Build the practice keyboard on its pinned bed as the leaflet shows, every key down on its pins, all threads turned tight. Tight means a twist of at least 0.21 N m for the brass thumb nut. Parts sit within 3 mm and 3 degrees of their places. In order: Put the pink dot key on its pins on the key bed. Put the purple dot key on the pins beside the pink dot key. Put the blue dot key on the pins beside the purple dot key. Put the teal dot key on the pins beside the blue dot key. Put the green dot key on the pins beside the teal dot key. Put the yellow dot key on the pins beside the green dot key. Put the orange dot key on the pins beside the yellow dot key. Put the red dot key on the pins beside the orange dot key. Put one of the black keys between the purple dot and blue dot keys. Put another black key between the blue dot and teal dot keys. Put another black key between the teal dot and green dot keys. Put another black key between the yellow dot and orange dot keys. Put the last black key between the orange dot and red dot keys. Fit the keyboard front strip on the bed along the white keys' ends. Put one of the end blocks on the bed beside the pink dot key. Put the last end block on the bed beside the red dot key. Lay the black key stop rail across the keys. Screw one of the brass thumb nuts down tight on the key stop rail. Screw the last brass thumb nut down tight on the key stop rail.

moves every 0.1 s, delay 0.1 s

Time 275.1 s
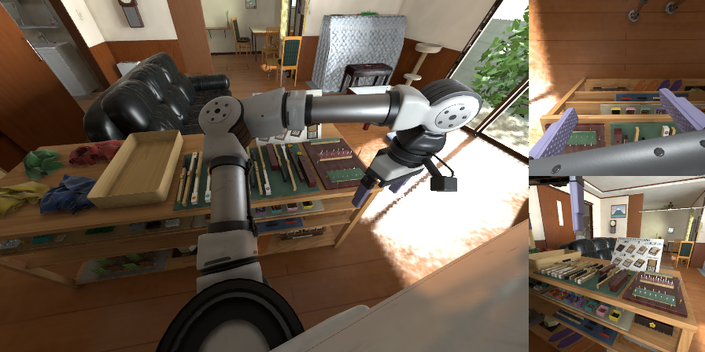C546 R571590319500600500407500464110e482547332

hold
B503498498
B511493493
B522485486
B534477480
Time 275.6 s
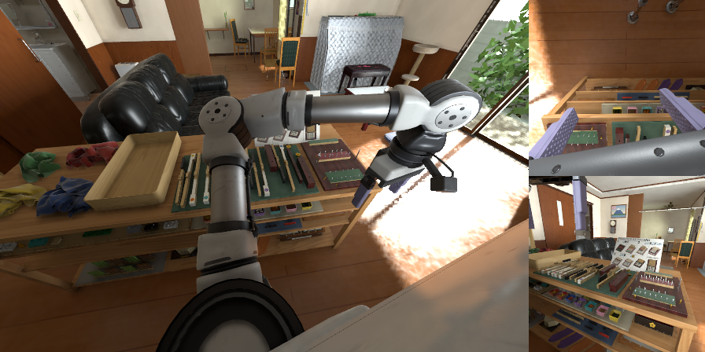C546 R571590320500600500407500464110e482547332

B543471474
B550466470
B554463467
B555462466
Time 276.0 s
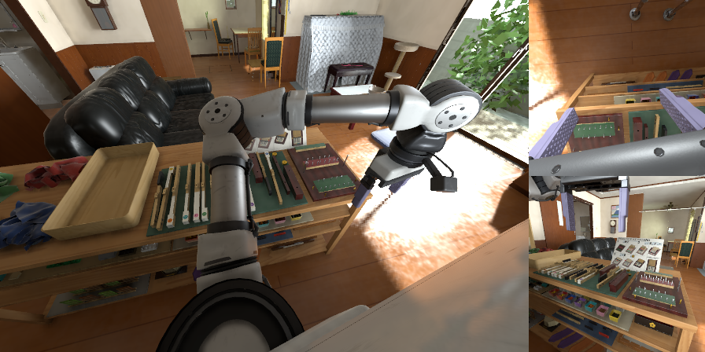C546 R571590319500600500407500464110e482547332

B554462466
B551464467
B546468471
B538474476
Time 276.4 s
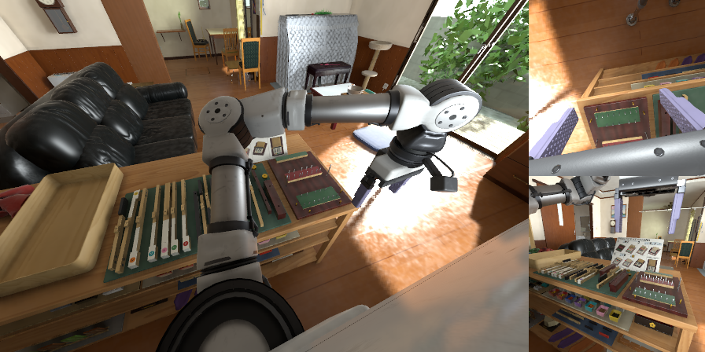C546 R571590319500600499407500464110e482547331

B529481483
B518489489
hold
hold
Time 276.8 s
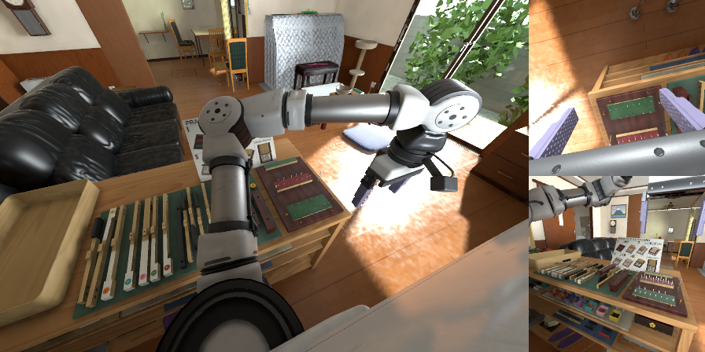C546 R571590319500600499407500464110e482547331

hold
hold
hold
hold
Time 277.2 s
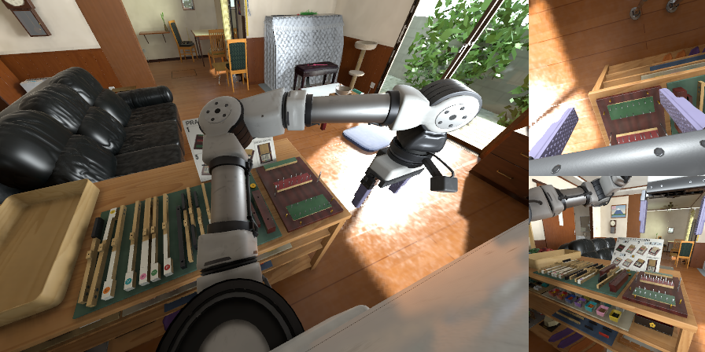C546 R571590319500600500407500464110e482547331

hold
R490502500500498500460
R477506501500496500460
R460510502500493500460
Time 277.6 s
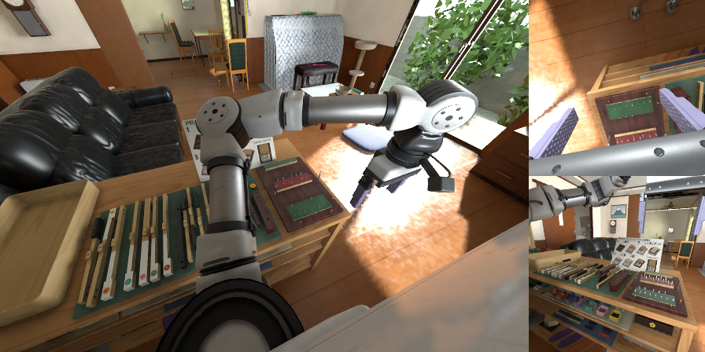C546 R565592320500600500408500460109e477547331

R448512503500490500500
R439514503500488500460
R435515503500486501460
R434515503499484501464
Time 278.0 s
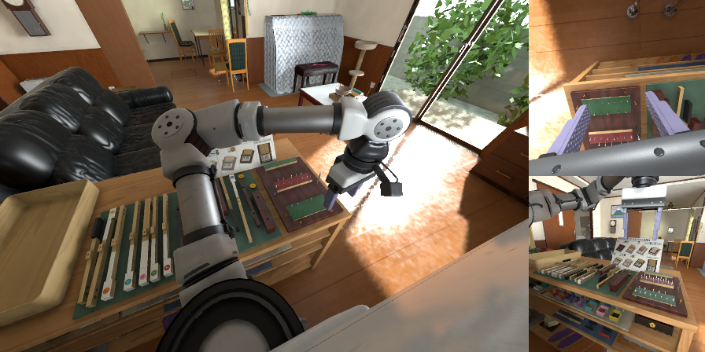C546 R544596321501600500415501447060e453552324

R434515503499483501500
R434516503500482501500
R434516503500482501500
R434515503500481501500e446505439
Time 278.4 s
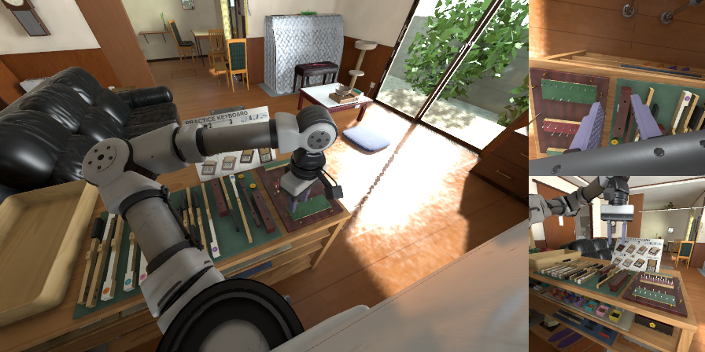C546 R517603322501600500431500428038e428559307

R434515503500481500500e452501432
R434514503500480501500e459504432
R435515503500480500500
R435515503500480501500
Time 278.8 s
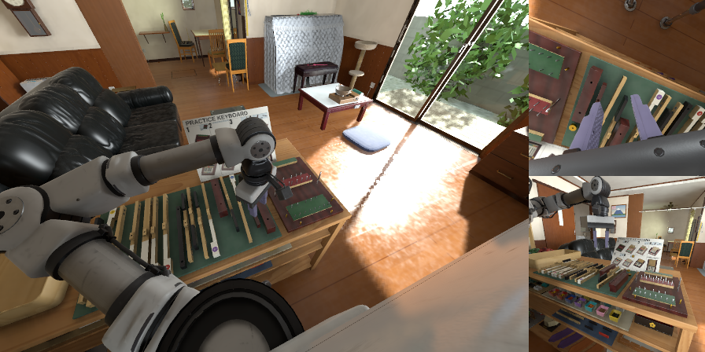C546 R490609324501600500453500412038e411562280

R435515503500480501500
R435514503500480501500
R434515504500480500500
R434515504500480500500
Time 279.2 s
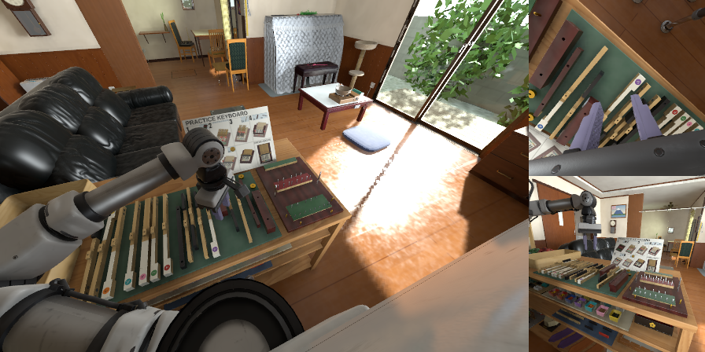C546 R463615325501600500479500402038e404569256

R434514504500480501500
R435514504500481501500
R434514504500482501500
R434515504500483501500
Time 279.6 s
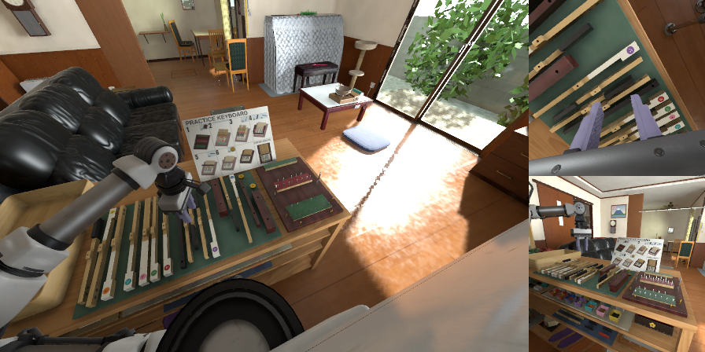C546 R433622326501600500509500400038e404574242

R434515504500484501500
R434515505500485501500
R434516505501486501500
R436519505501488500500
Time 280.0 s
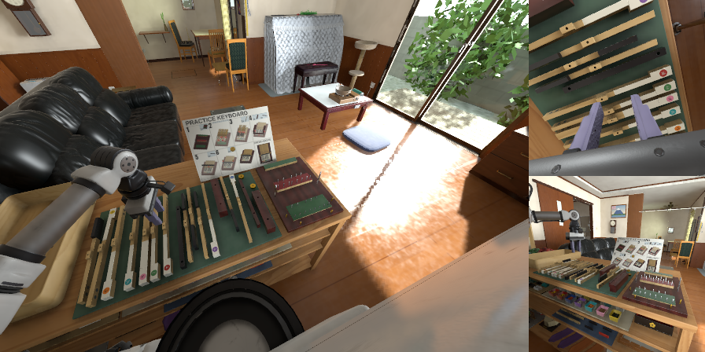C546 R410628327500600500528500404038e404576237

R440522505500491500500
R451525505500495501500
R464526504
R479523503
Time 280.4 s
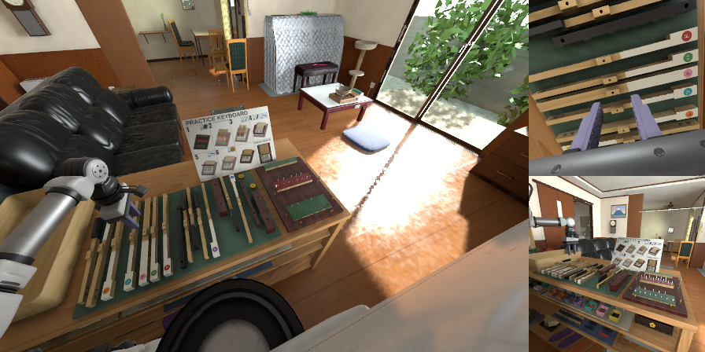C546 R389638328500600500536499407038e404580238

R490518503
R497511502
hold
hold
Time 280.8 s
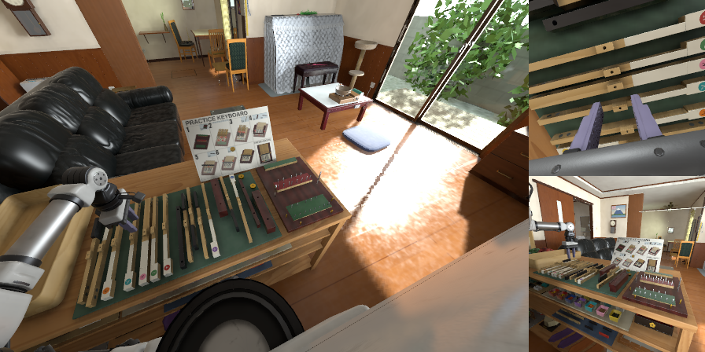C546 R386643328500600500536500407038e404583239

hold
R501508501500499500500
R501516501e501512500
R502523502
R502525502500499499500
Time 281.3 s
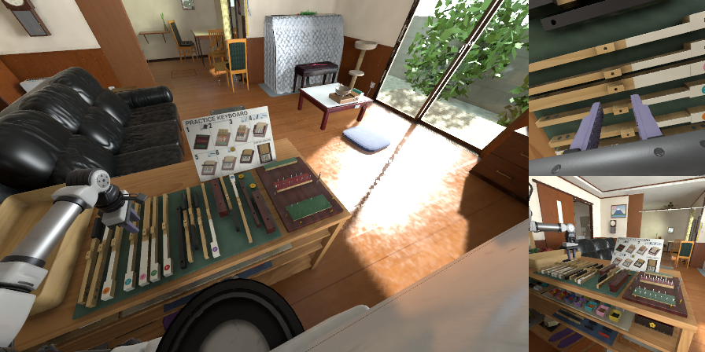C546 R387648329500600500536500407038e404587240

R501525501
R500523500
R500519500
R500515500
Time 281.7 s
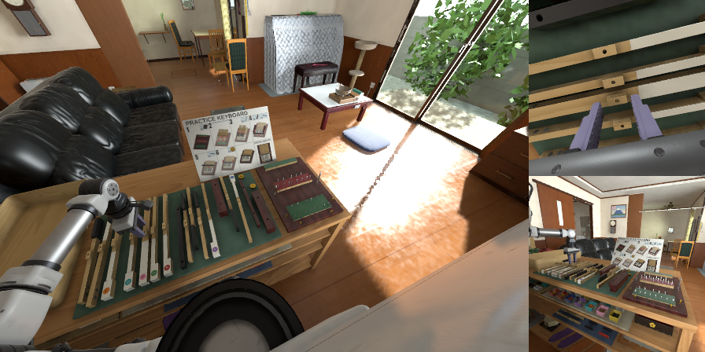C546 R387657329501600500537499407038e405591240

R500508500
hold
hold
hold
hold
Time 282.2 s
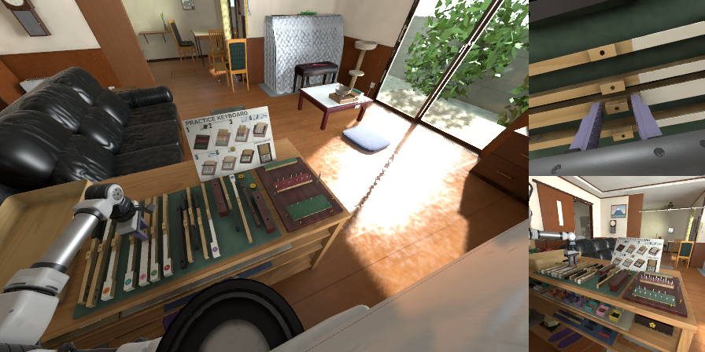C546 R387660329500600500537500407038e405592240

R500500500500500500462
hold
hold
hold
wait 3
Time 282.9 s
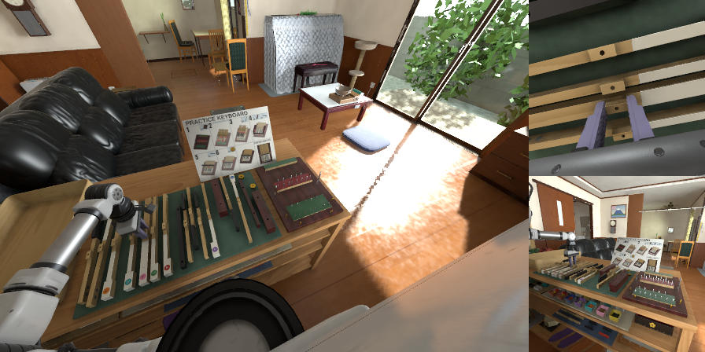C546 R387660329500600500537500407027e405592240

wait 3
R500489500
R500477500
R501465501
R505461502
R514463505
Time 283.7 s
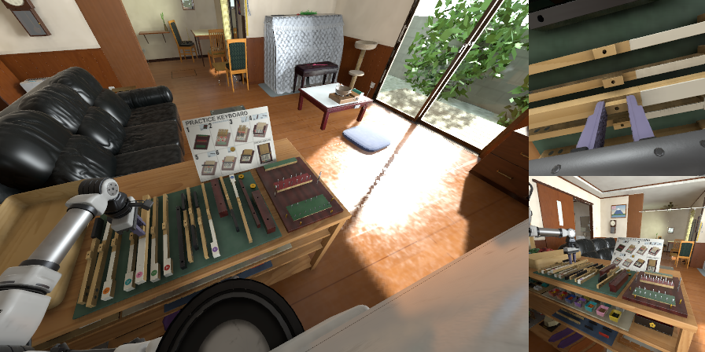C546 R388648329500600500537500407027e404586240

R525468510
R540475517e499493512
R552480522
R560487525
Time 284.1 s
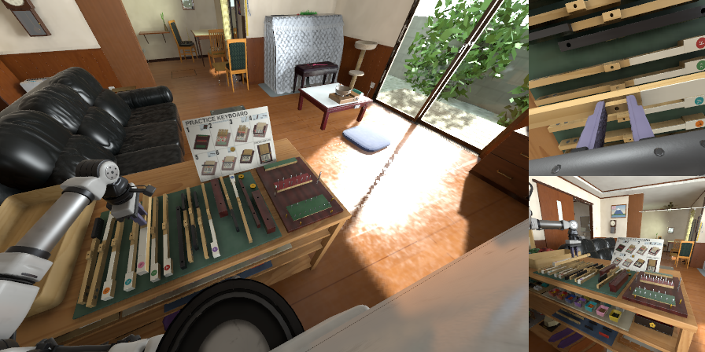C546 R400638334500600500537500407027e404582245

R562493525
R563497526500501500500
R563498526
R563499526
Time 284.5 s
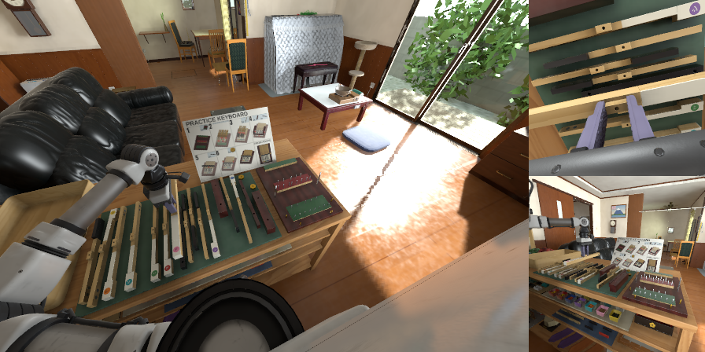C546 R425635345500600500537500407027e404581259

R563500526e508504544
R563500526
R563500526
R563499526
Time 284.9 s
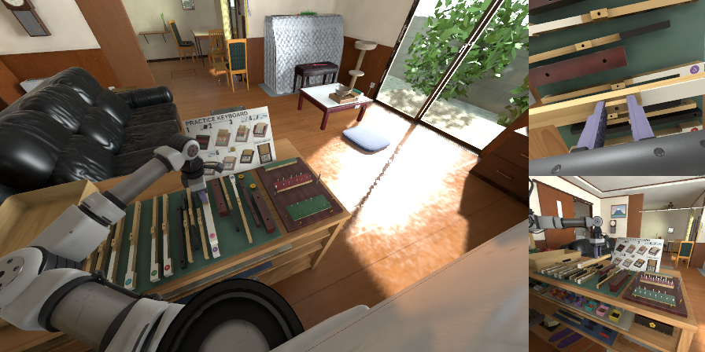C546 R450634355500600500537500407027e409580278

R563500526
R563500526
R563500526e532501552
R563499526501501500500e535502549
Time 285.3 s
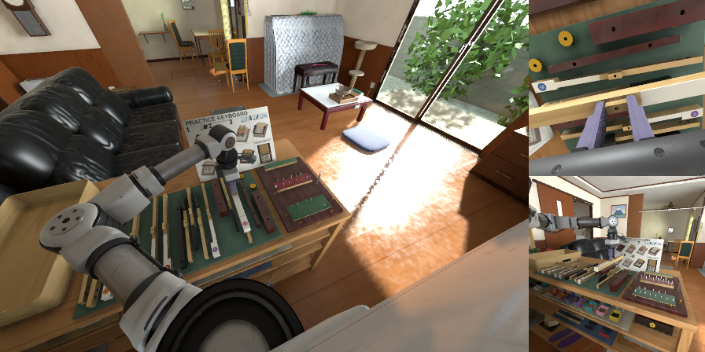C546 R476635366500600499537499407027e420579299

R563499527
R563498527
R563501526
R563500526500501499500
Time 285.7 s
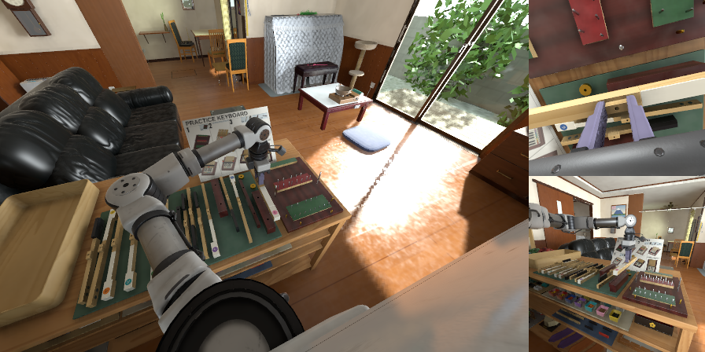C546 R502634376500600500536500407027e437579318

R563500526
R563500527
R563501527
R562503526
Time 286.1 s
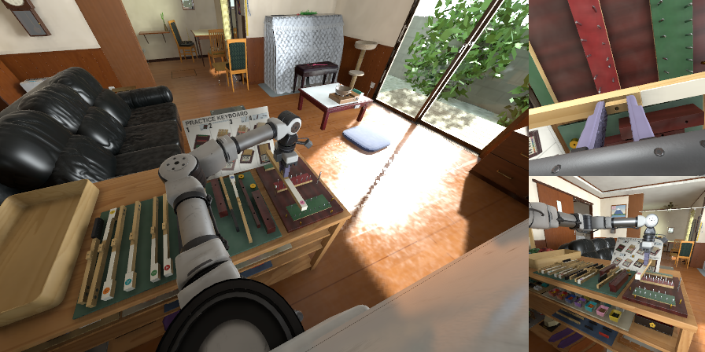C546 R528635387500600499535499406027e460578331

R559505525e561504518
R550508522
R540511518
R525513512
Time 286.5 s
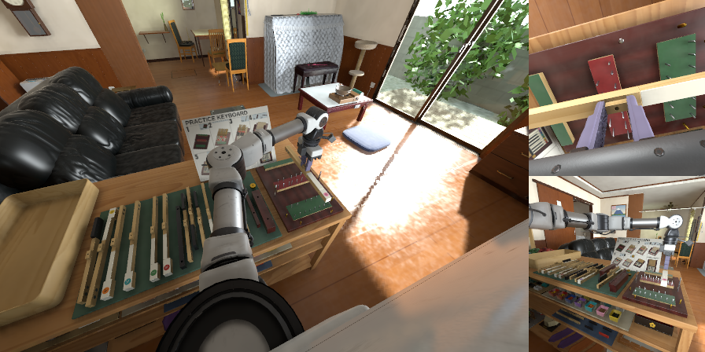C546 R552637396500600499535499406027e483579337

R513514506
R504509503
hold
hold
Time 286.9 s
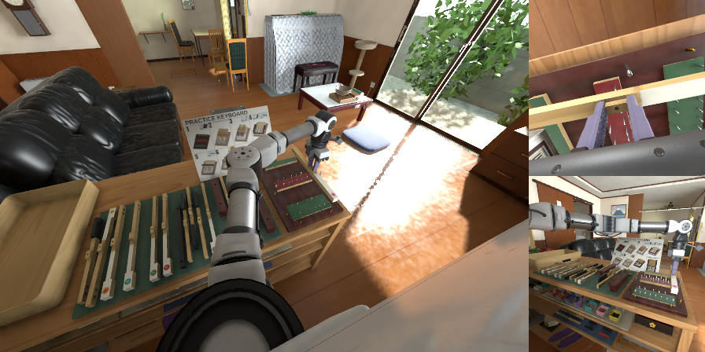C546 R555641398500600500535500406027e488581338

R499500500
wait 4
R499500499
hold
hold
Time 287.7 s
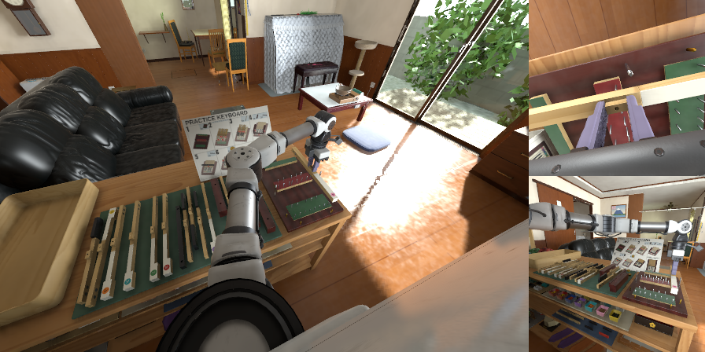C546 R555641398500600500535500406027e487581338

hold
R501501501
R502502501501499500500
R502503501501498500500
R501504501
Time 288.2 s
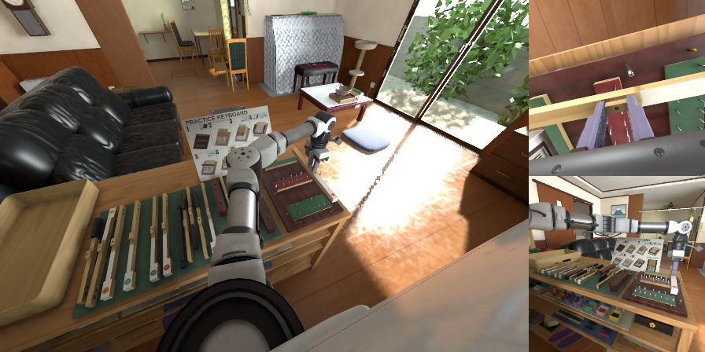C546 R555642398500600501536501407027e487581338

R501505501
R501505500
R501505500
R500505500
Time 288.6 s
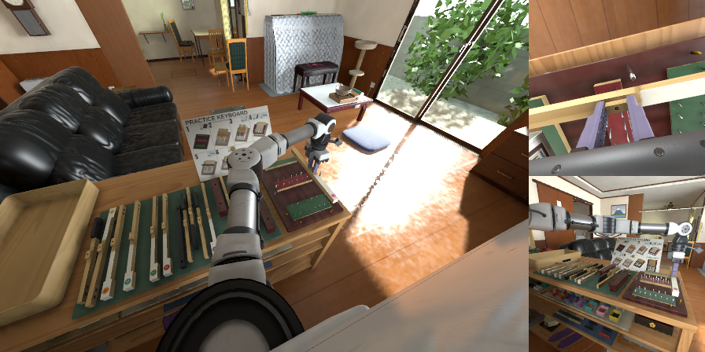C546 R556644398500600501537501407027e488582338

R500505500
R500505500
R500505500
R500505500
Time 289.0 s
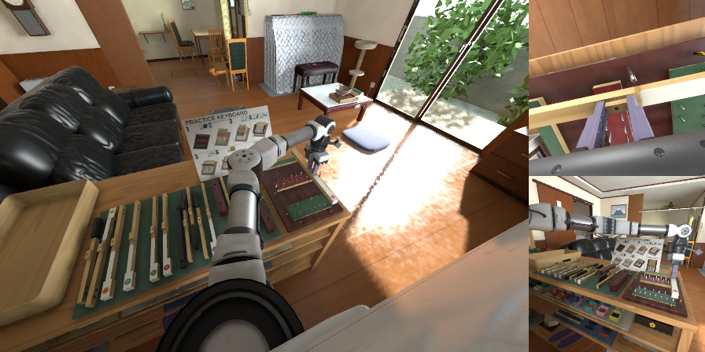C546 R556646398500600501537501407027e488583338

R500505500
R500505500
R500505500
R500505500
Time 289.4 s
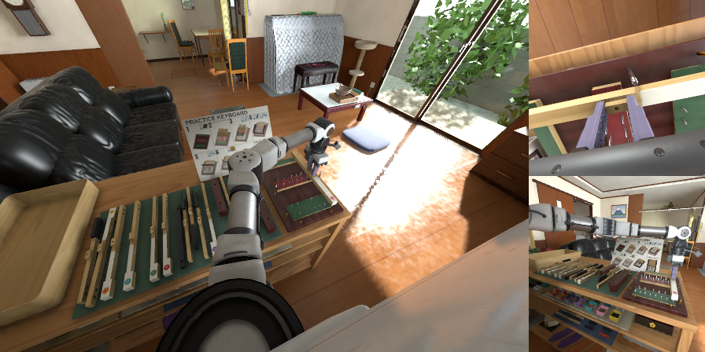C546 R556648398500600501537501407027e488584338

R500505500
R500505500
R500505500
R500505500
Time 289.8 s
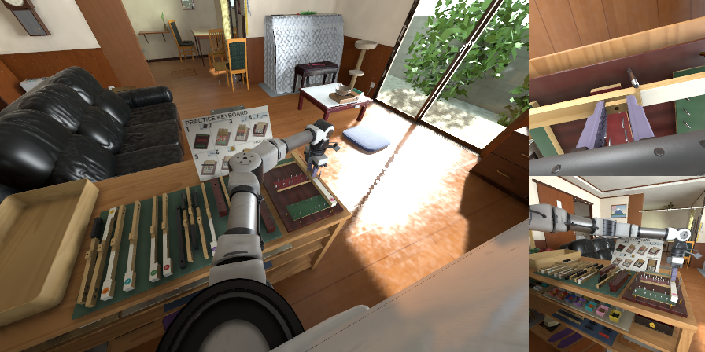C546 R556650398500600501537501407027e488585338

R500505500
R500505500
R500504500
hold
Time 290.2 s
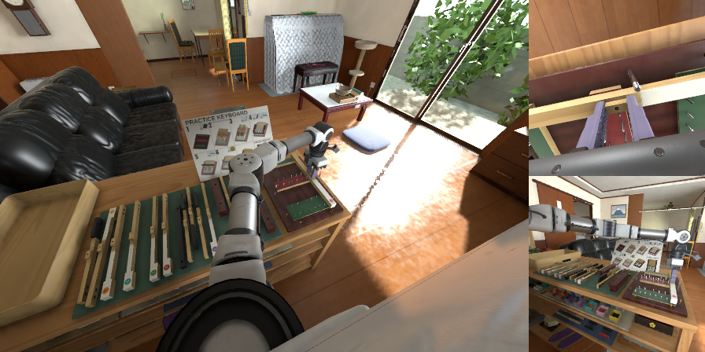C546 R556652398500600501537501407027e488586337

R500501500
hold
hold
R500501500500500500510
R500501500500500500507
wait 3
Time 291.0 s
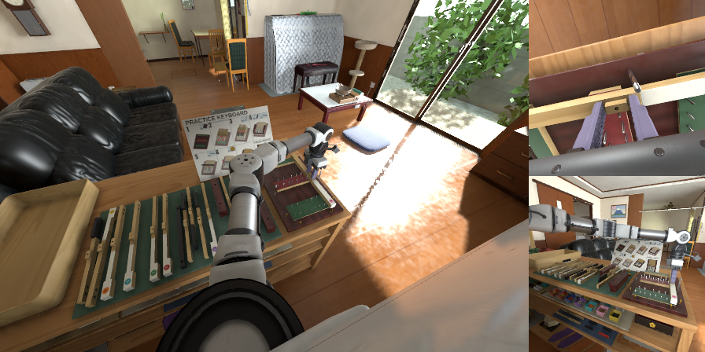C546 R556653398500600501537501407034e488586337

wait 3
R500491500
R498481499500500500503
R490475496
R480476492
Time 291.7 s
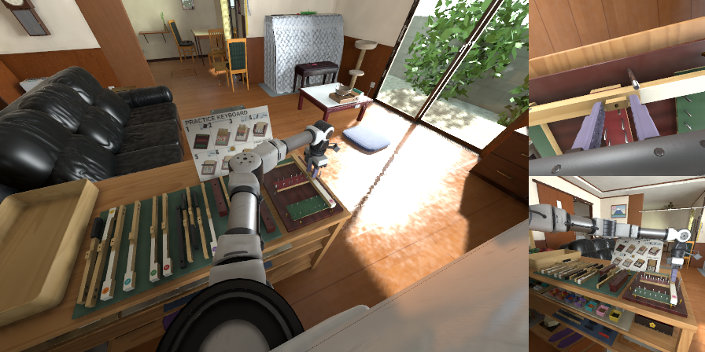C546 R555648398500600501537501407034e486583337

R464481486
R450485480
R441490475
R438494474e436500477
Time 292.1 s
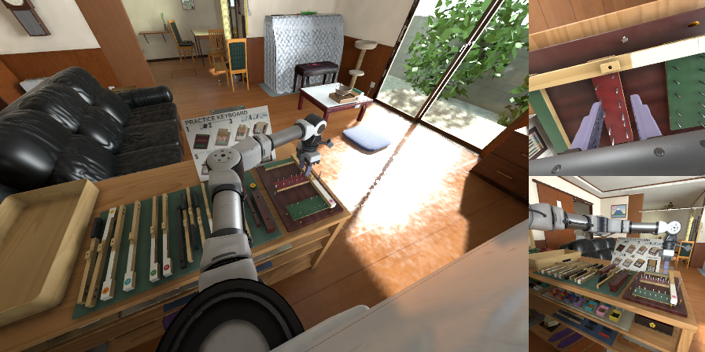C546 R539640392500600501537501407037e465580333

R436497473e439502473
R436499473499501501500e444503470
R436501473
R437501474
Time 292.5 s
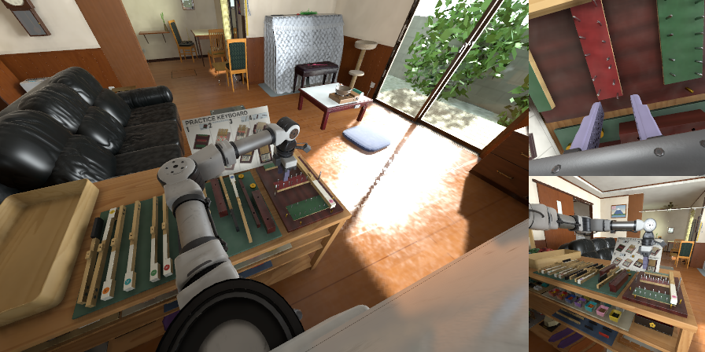C546 R511640380500600501536501407037e441582321

R436501473
R436500473
R436500474
R437501474
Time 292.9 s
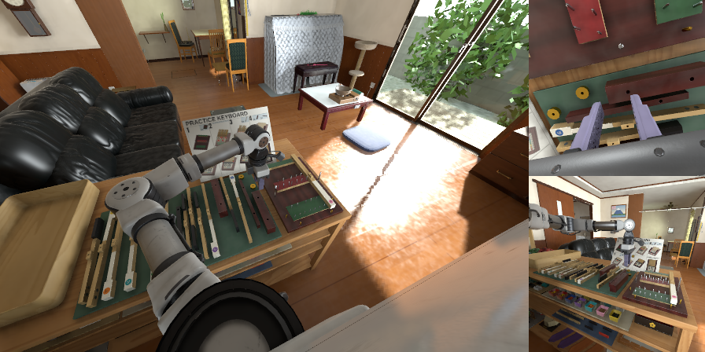C546 R489640370500600501536501407037e422582303

R437502474e467503449
R438503474e471504448
R439505474e477502451
R441507475e481502452
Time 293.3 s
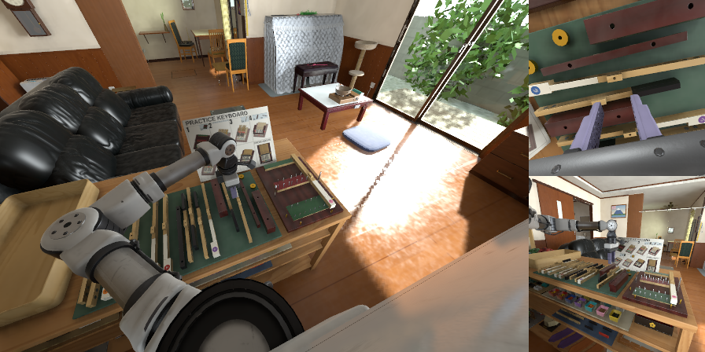C546 R463640360500600501536501407037e410582282

R450511479e487503461
R461515484e492506471
R475516490e496508482
R487515495
